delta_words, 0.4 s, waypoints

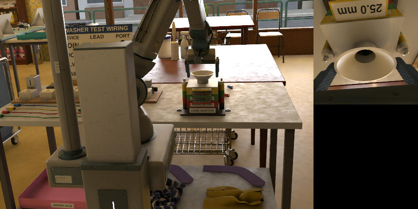R 172 395 1588, 8 89 45, -98 0 18, 110. Camera 560, -2 31 95, 100 6 0

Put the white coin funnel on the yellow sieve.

R up 31 near 2 tipaway 0
